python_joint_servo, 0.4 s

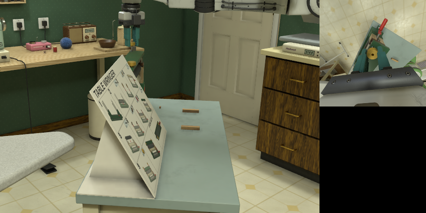R joints -25 87 69 27 -70 -97 -156, 1010 101 247, 0 0 -100, -40 -92 0, 27. Torso joints 449. Base. Camera 76 1376 517, 50 -80 -32, -84 -53 2
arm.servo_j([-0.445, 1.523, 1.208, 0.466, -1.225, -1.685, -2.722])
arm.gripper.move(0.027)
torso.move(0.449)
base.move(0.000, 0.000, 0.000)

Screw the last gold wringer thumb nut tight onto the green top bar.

arm.servo_j([-0.450, 1.493, 1.207, 0.475, -1.212, -1.661, -2.724])
arm.gripper.move(0.000)
